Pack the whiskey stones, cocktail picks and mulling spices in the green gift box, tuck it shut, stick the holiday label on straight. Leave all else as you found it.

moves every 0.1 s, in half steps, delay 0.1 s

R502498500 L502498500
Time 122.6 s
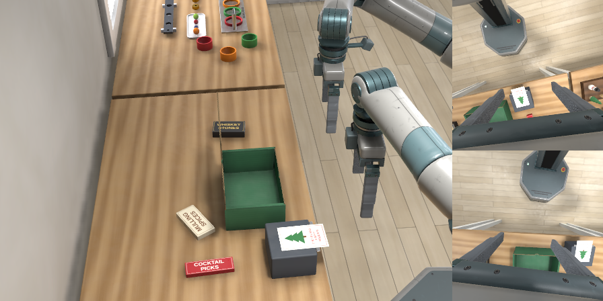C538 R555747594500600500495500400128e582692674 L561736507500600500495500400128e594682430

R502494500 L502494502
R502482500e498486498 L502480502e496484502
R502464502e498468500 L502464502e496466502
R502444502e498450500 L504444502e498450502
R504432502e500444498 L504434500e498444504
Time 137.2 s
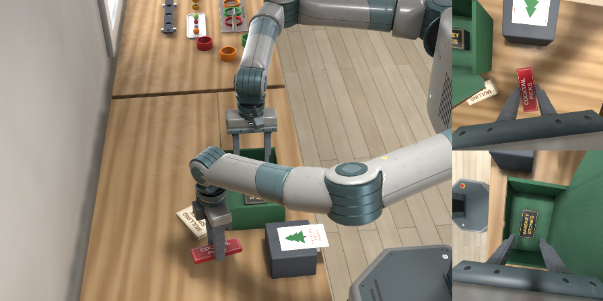C538 R504775592499600499400499496059e532700671 L483785517500600500541500409039e550698468

R498402582 L551462517500454498500
R494404584502500498490 L551468521500454500500
R486408587500500498500 L552474529500456500500
R476412587500500498491 L550478534500456500500
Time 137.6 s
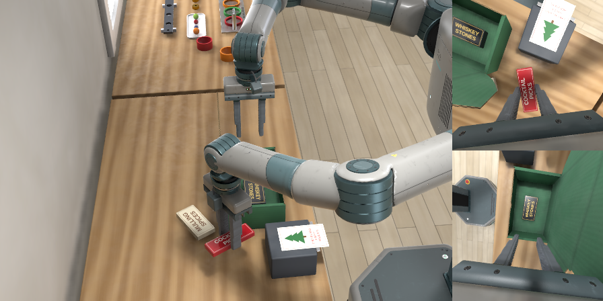C538 R503761604500600500400500496049e537692683 L490780519500600500561500421039e553693465

R460422588 L548484542500456500500
R444436587 L544488546500454500500e495482512
R426456582 L541490552500454500500e489482521
R418472574 L537492554500454498500e487482525
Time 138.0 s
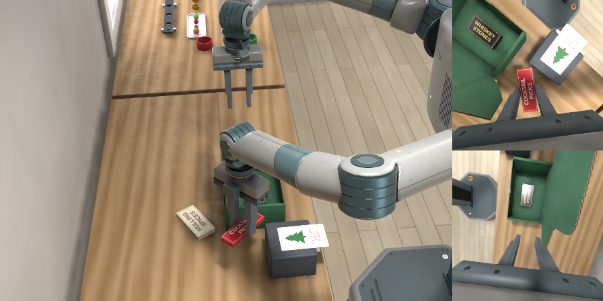C538 R492748621501600499400501496040e541687690 L498778528500600500582500443039e553690465

R425486562 L535496558500456498500
R440494545 L531496563500456500500
R465498524 L528494571500456500500
L526494575502456500500
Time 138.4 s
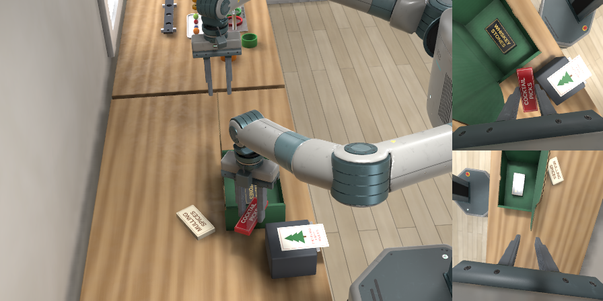C538 R482747628501600500400501496040e541688690 L503778539500600499594500466039e550687471

R498498502 L522496583502456500500
L519498591500456500500
L513498601500456500500e462492584
L512498612500458500500
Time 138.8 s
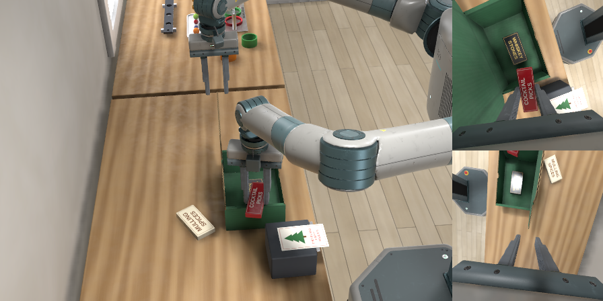C538 R482747628500600500400500496040e541688690 L506778553501600500599499489039e545686481

L510498620500468500500
L510500624500480500500
L507500608
L504498582
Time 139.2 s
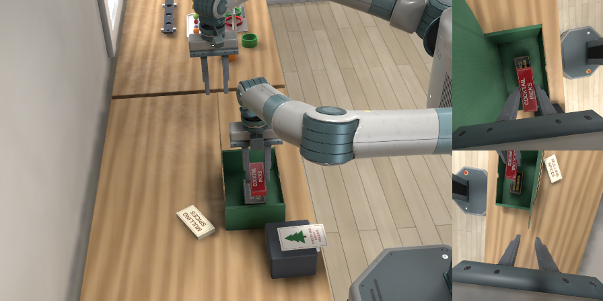C538 R482747628500600500400500496040e541687690 L507778573501600499600499504039e539686499

L504496546502500502500
L503498520
hold
hold
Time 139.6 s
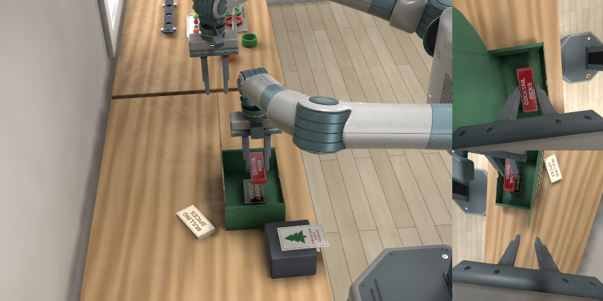C538 R482747628500600500400500496040e541687690 L507778579500600500600500504039e538686504

L502498498
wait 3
R504498496
hold
L502498498
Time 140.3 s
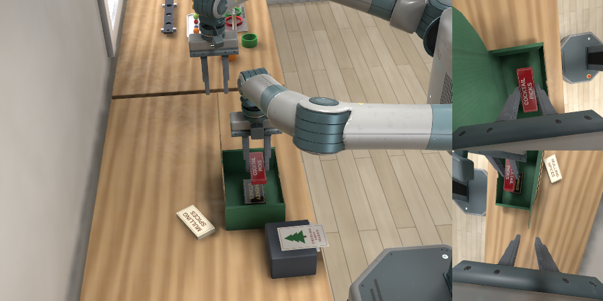C538 R482747628500600500400500496040e541687690 L507778579500600500600500504039e538686504

hold
hold
L500518498
L496542496
L492572496e491542512
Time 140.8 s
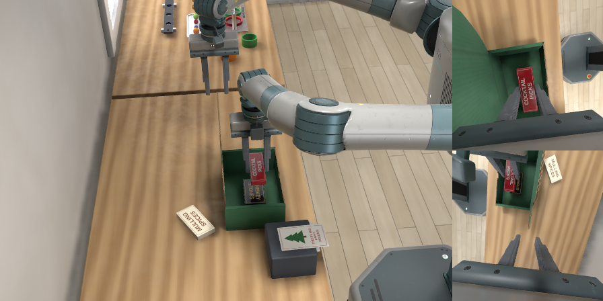C538 R482747628500600500400500496040e541687690 L507782579501600500600499504039e537688504

L492584496500498502500e489550517
L494578498
L498562498500500502515
L500536500
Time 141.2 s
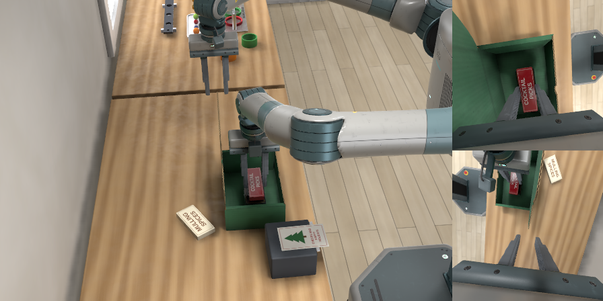C538 R482748628500600500400500496040e541688690 L505794579500600500600500505053e536695506

L502516498
hold
L504494498
L504472496
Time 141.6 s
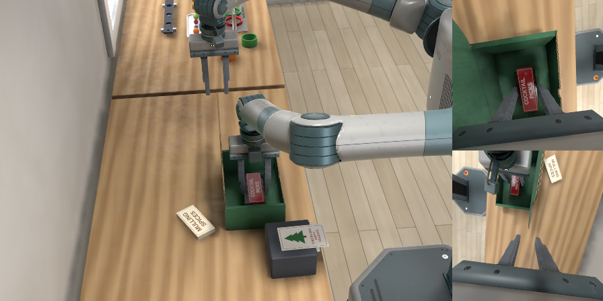C538 R482747628500600500400500496040e541688690 L505796579500600500600500504054e535697506

L503448488500498500500
L504430458502494502500
L506428424502490502500
L507436394504488502500
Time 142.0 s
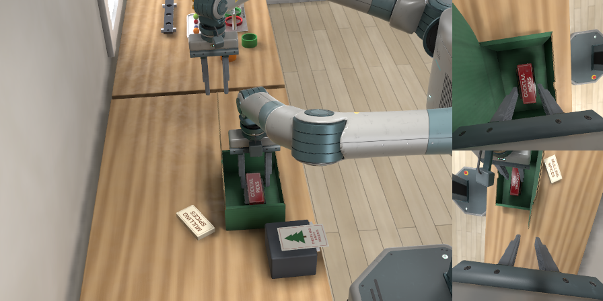C538 R482748628500600500400500496040e541688690 L506787573499600500600501507054e538690499

L506448380504486502500e542470388
L502460374506484502500e548478385
L498470372506484502500e553486389
L486476373506484502500
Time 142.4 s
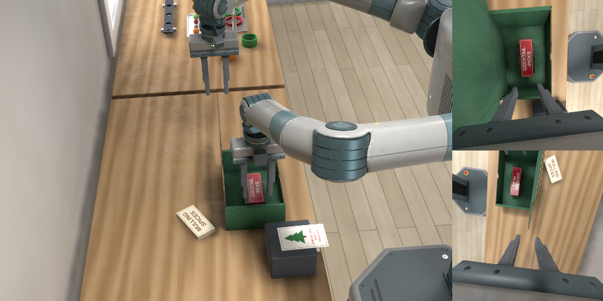C538 R482747628500600500400500496040e541688690 L506779552497600504599502516054e546685478

R502498500 L476482375506482502511
L456488382506480504500
L436494391506478504512
L413502410506478504500
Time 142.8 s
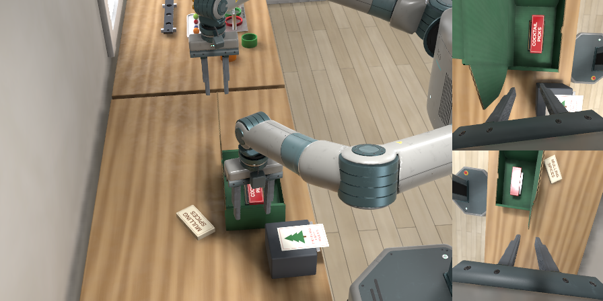C538 R482747628500600500400500496040e541688690 L497777530495600508596503529077e555687463

L396506427506478504513e492528502
L383512452508478504500e471534529
L377514476508476504514e460536550
L380518508510476503500e447544571
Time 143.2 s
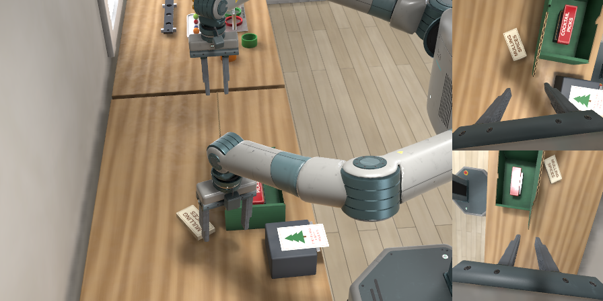C538 R482747628500600500400500496040e541688690 L480779521493599512592502540104e553692465

L388522542508474504500e441542593
L414528578508476504500
L439530607508478504500
L466528624506484504500
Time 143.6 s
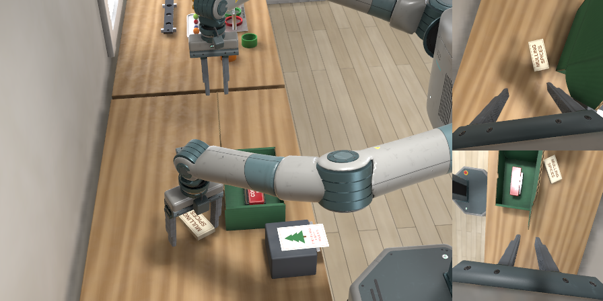C538 R482748628500600500400500496040e541688690 L463783531490598516585500553104e543699480

L484526627
L495522606
L500518582
L502510546
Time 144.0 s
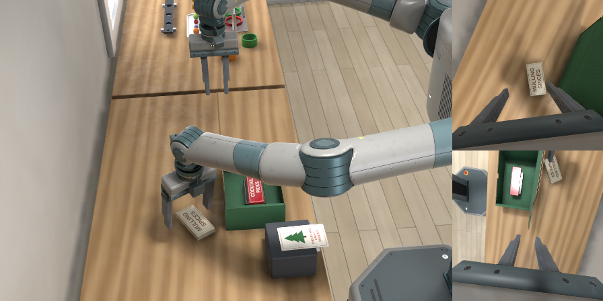C538 R482747628500600500400500496040e541688690 L461788550489598517583500556104e538702493

L503502522
hold
hold
hold
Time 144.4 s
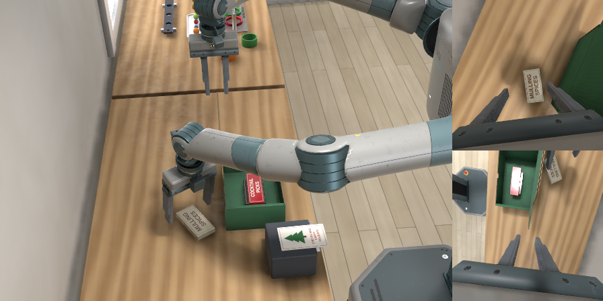C538 R482747628500600500400500496040e541688690 L461788553489598517583500556104e538702494

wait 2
L502514500
L502532502500500502500
L502554502
L500564502
